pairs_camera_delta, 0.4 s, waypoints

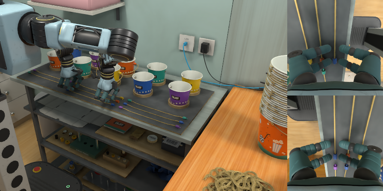R -176 28 1329, -9 84 53, 51 -42 75, 15, tips 19 -16 109, 19 15 109, -19 15 109, -19 -15 109. L -363 -28 1423, 7 89 45, -51 42 -75, 15, tips 19 15 109, 19 -16 109, -19 -16 109, -19 16 109. Base. Camera 707, 1 -87 -50

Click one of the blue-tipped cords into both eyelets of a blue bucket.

R: position x=+0 y=+18 z=+10 grip=-1 thumb thumb_x=+0 thumb_y=+0 thumb_z=+0 index index_x=+0 index_y=+0 index_z=+0 middle middle_x=+0 middle_y=+0 middle_z=+0 ring ring_x=+0 ring_y=-1 ring_z=+0 | L: position x=+0 y=+18 z=+11 rotation rx=+0.0 ry=+0.4 rz=+0.3 grip=+1 thumb thumb_x=+0 thumb_y=+0 thumb_z=+0 index index_x=+0 index_y=+0 index_z=+0 middle middle_x=+0 middle_y=+0 middle_z=+0 ring ring_x=+0 ring_y=+0 ring_z=+0 | base forward=+0 left=+0 turn_left=+0.0
